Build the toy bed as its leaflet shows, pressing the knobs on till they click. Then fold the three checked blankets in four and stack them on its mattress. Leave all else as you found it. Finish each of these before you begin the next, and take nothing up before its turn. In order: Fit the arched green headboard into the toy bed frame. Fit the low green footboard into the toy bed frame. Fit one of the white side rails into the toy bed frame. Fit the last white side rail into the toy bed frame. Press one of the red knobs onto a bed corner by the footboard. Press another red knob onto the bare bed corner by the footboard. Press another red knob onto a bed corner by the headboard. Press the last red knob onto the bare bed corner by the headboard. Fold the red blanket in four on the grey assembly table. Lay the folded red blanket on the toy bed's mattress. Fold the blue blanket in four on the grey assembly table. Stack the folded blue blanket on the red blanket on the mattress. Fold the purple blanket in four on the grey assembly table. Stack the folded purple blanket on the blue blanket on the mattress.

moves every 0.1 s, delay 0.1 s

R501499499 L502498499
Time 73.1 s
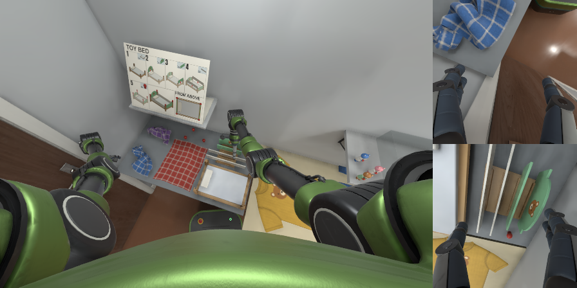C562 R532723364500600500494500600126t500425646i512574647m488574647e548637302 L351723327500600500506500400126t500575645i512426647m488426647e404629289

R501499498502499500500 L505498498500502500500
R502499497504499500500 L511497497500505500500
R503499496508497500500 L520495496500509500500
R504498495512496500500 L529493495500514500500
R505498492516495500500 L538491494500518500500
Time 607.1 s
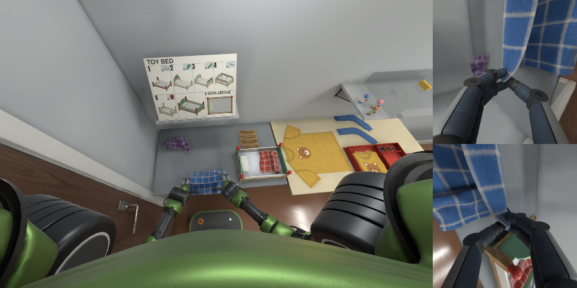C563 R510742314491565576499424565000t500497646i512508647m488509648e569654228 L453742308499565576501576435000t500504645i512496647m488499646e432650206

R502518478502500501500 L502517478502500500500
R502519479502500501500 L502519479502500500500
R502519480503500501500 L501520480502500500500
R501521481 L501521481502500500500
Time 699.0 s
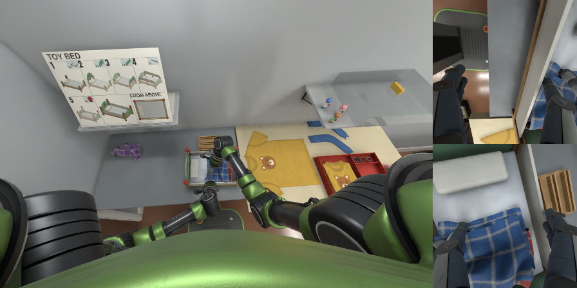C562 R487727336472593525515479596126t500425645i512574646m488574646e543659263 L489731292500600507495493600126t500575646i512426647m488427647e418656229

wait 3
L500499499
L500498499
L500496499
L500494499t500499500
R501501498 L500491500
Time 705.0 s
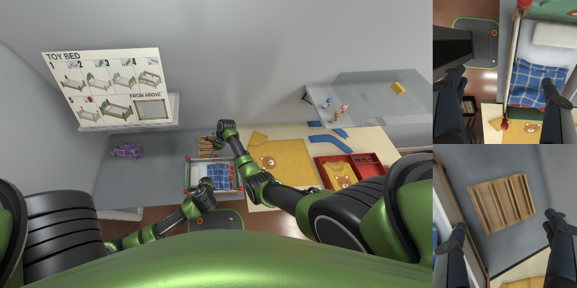C562 R491723363473590534517470594126t500423644i512574646m488574646e538653281 L485711288500600500495500600126t500575646i512426647m488427647e413654224

R500473506t500499499
R500478504t500504502
Rt500505503
hold
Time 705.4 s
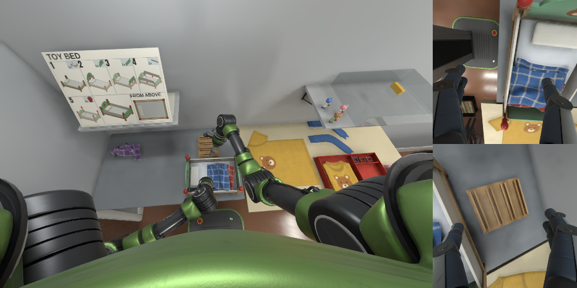C562 R491716366473590533517471594126t500420643i512574646m488574646e538652283 L485711288500600500495500600126t500575646i512426647m488427647e413654224

hold
hold
Rt500501500
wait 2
L501499499
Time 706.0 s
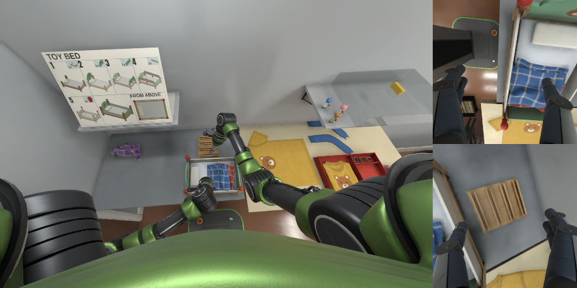C562 R491714366473591533517471594126t500425645i512574646m488574646e538652283 L485711288500600500495500600126t500575646i512426647m488427647e413654224

L501499498
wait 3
R503498499501500500500 L502501500
R506495499 L503503500
R510492499503500500500 L505506502
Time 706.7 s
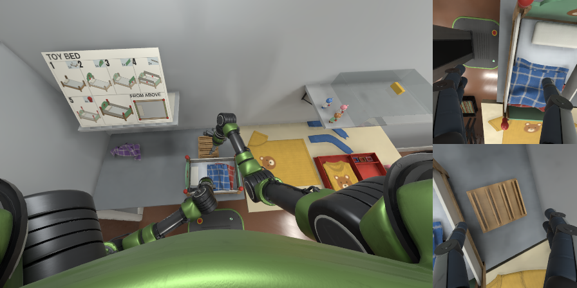C562 R491714366473590533517470594126t500425645i512574646m488574646e538652283 L485711288500600500495500600126t500575646i512426647m488427647e413654224

R513489499503500500500 L507507502
R516487499504500500500 L509509503
R519486498505500499500 L510510503
R521486497505500499500 L510511504
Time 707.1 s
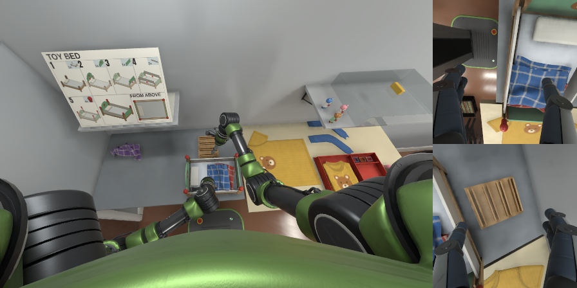C562 R495711366473589536517468593126t500425645i512574646m488574646e540653280 L487713289500600500495500600126t500575646i512426647m488427647e415655225

R521485497506500499500 L511511504
R521486495506500499500 L510512504
R521486495506500499500 L510512503
R522487493506500499500 L510512504
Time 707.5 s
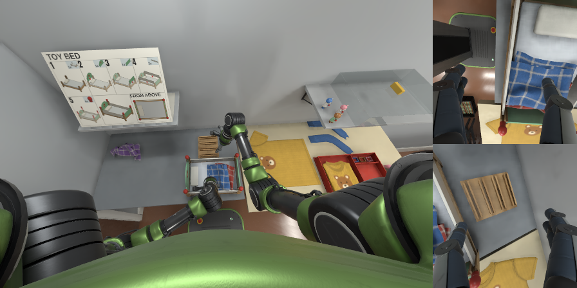C562 R501707365474587542517462591126t500425645i512574646m488574646e542655276 L490717291500600500495500600126t500575646i512426647m488427647e418656227

R522487492506500499500 L510512504
R522488490506500499500 L509512504
R522488490507500499500 L509512504
R522489489507500498500 L509512504
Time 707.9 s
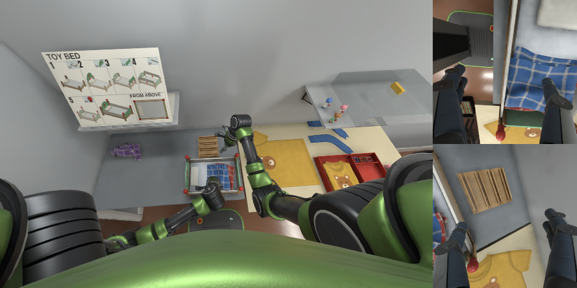C562 R508703363475585547516456588126t500425645i512574646m488574646e545657270 L493721292500600500495500600126t500575646i512426647m488427647e421657229

R521489489507500498500 L508513504
R519490490506500498500 L508512504
R517492491505500499500 L507510503
R513493493504500499500 L506508502
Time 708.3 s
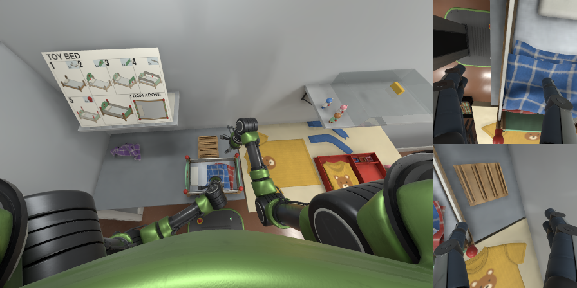C562 R514700360476582553515449585126t500425645i512574646m488574646e547659263 L496725294500600500495500600126t500575646i512426647m488427647e423658231

R510495495503500499500 L504506502
R506496497 L503507501
L502509500
R501499498501500500500 L501510500
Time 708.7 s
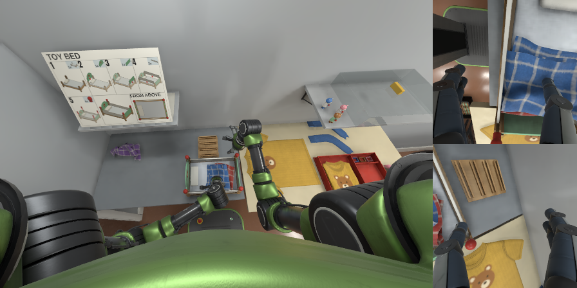C562 R517698359477580555515447583126t500425645i512574646m488574646e548659260 L497727294500600500495500600126t500575646i512426647m488427647e425658232

L501509499
L500507500
L500504501
L499503503
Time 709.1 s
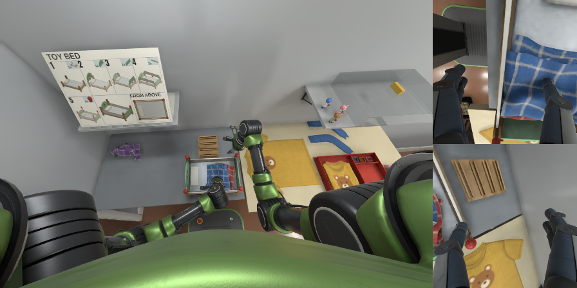C562 R518698359477580556515446583126t500425645i512574646m488574646e549659259 L497730295500600500495500600126t500575646i512426647m488427647e426658233

L499502504
L499502505
L499501505t500500499
L500501505
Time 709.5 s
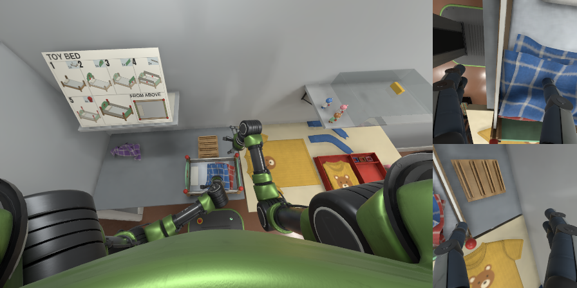C562 R517698359477580556515446583126t500425645i512574646m488574646e549659259 L497730296500600501495499600126t500575646i512426647m488427647e426659233

L500501504
L500499503
L499495501
L499491500
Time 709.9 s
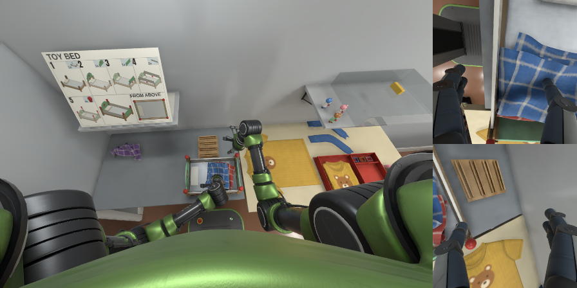C562 R517698359477580556515446583126t500425645i512574646m488574646e549659259 L497730298500600501495499600126t500575645i512426647m488427647e427659233

L500487500
L500489499
Lt500500501
hold
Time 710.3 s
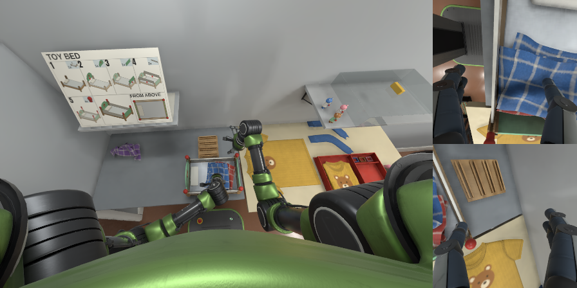C562 R517698359477580556515446583126t500425645i512574646m488574646e549659259 L497727298500600500495500600126t500575645i512426647m488427647e427659232

hold
hold
R501499498t500505500i500495500m500495500 L497492501501499500500t500496500i500504500m500504500
R503499497501500500500t500513500i500487500m500487500 L494484504504497499500t500488500i500512500m500511500
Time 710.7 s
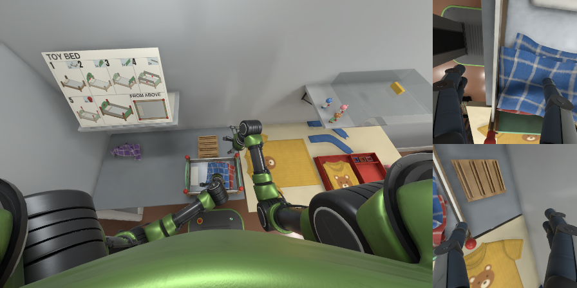C562 R517698359477580556515446583126t500425645i512574646m488574646e549659259 L497726298500600500495500600126t500575646i512426647m488427647e427659232

R505498495502500499500 L488471507507494498500i500512500
R506497494503500499500t500511500i500488500m500488500 L484463509509491496500t500490499i500511499m500510499
R507496492504500498500t500511500i500488500m500488500 L481461511510486495500t500490499i500511499m500510499
R508496491504500498500t500512500i500488500m500488500 L479465511511482494500t500489500i500511500m500510500
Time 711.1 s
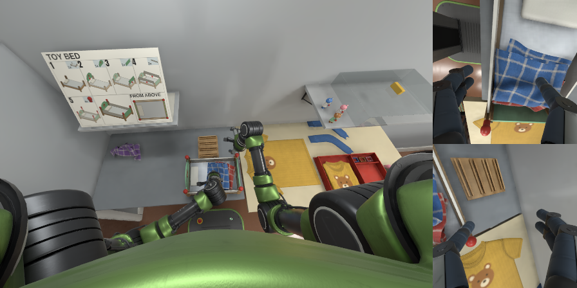C562 R519698358477579557514445582103t500439646i512559647m488559647e549660257 L494718300503600507488494599105t500562646i512440647m488439647e424658230

R508497491504500498500t500512500i500488500m500488500 L479472511511479494500t500488500i500512500m500511500
R509496491504500499500t500504500i500495500m500495500 L479478511510477494500t500488500i500513500m500512500
R509497491504500499500t500505500i500495500m500495500 L480482511510477495500t500489500i500512500m500511500
R509497490505500498500t500502500i500498500m500498500 L481484510510476495500t500488500i500512500m500511500
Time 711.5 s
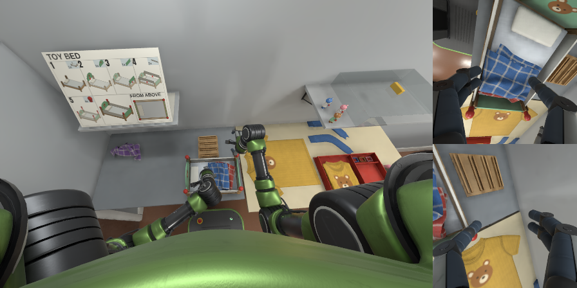C562 R521697356479577560513441580080t500450646i512548647m488547647e550660253 L488709304507598518466485593077t500548646i512455646m488453647e420657227

R509497490505500498500t500508500i500494500m500494500 L481484510510476496500t500495500i500505500m500510500
R509497489505500498500t500502500i500498500m500498500 L481484509511476496500t500495500i500505500m500505500
R508496489504500498500t500508500i500493500m500493500 L482484510511476497500t500499500i500501500m500500499
R508497489504500498500t500499500i500501500m500501500 L482485510511476497500t500494499i500504499m500502499
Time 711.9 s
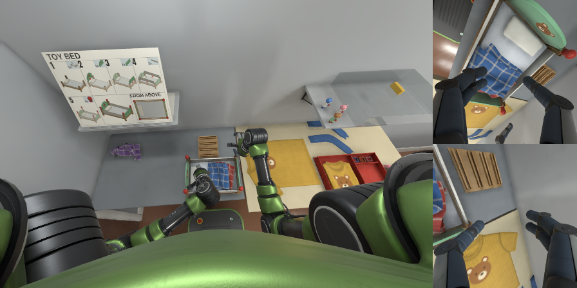C562 R524696353480574564512437577071t500455646i512544647m488544647e551660248 L481705308505595530443478579060t500540646i512463647m488462647e419656226

R507496489504500498500t500498500m500502500 L482485510510475497500t500497500i500501500m500502500
R507498488504500499500 L482487510509475497500t500494499i500504500m500505500
R505498487503500499500 L482490509506476495500t500501500i500500501m500501500
R504499486503500499500 L483494508504478493500t500501500
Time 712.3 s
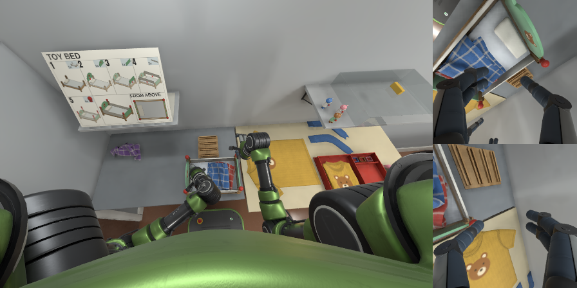C562 R526695350481572567511434574073t500454646i512544647m488544647e552660242 L476700311499591540424473559053t500535645i512465646m488465646e420657227

R502498486 L484496508503480491500m500499500
R501499486502500498500 L485497508503481490500
R500499486502500498500 L484498508504481489500
R500500486 L484498508504481489500
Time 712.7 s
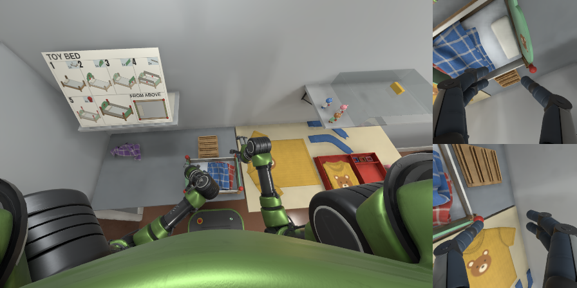C562 R527695346482570569510432572073t500454646i512545647m488545647e552659237 L471699314499590543411479541055t500537645i512465647m488464646e422657226

R499500486502500499500 L484499508504481490500
R499500486 L485499508505481490500
R499500486501500499500 L485499508506481491500
R499501486501500499500 L485499507506482491500
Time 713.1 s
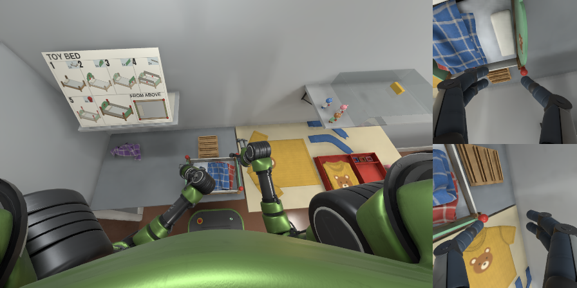C562 R527695342483569570509430571073t500454646i512545647m488545647e554659232 L466699317500588547403488521055t500537645i512465647m488464646e424657225

R499500486501500499500 L485499507507482491500
R498500486501500499500 L485499507507483491500
R498500486501500499500 L486498507506483491500
R498501486501500499500 L486499506504483491500
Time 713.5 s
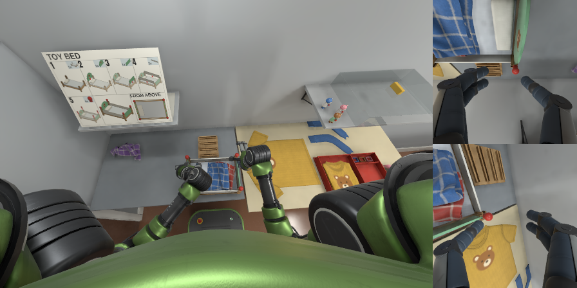C562 R527695338484569571508430571073t500454646i512545647m488545647e555658228 L461698320499585553400497502055t500537645i512465647m488464646e425657223

R498501486501500499500 L488499504502484490500
R498500487502500499500 L489499503500485490500
R498501486 L490499503500486489500
R498500486501500499500 L490499502500486489500
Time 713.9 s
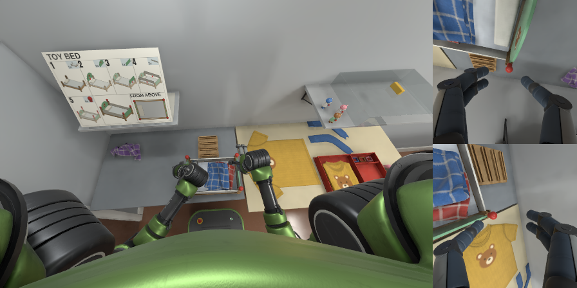C562 R532690333485568572508429570073t500454646i512545647m488545647e562651223 L464693321498584555401508485055t500537645i512465647m488464646e433652222

R499501486501500499500 L490500502501485489500
R499500487 L490500502502485489500
R498501487501500499500 L490500502502485489500
R498501486501500499500 L490500502503485488500
